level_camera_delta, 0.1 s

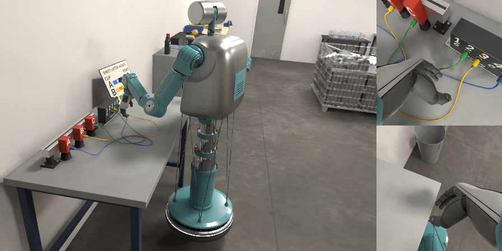R 83 653 2134, -43 77 -48, 31 62 72, 31, tips 15 24 124, 21 70 125, 4 69 125. L -320 702 1709, 15 75 64, 37 -65 67, 50, tips 15 -14 125, 21 -79 125, 4 -80 125. Base. Camera 1615, 3 42 91, 100 -6 0

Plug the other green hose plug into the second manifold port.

done
